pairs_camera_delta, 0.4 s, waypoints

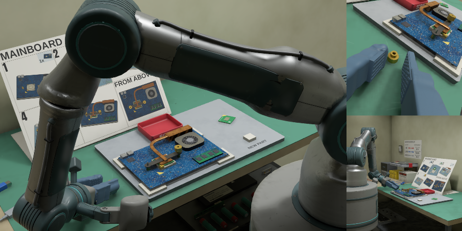R -142 161 1128, 41 -8 91, 90 17 -39, 26. Camera 710, -5 -87 -49

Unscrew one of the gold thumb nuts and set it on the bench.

position x=+4 y=-12 z=+20 rotation rx=-2.5 ry=+3.8 rz=-6.3
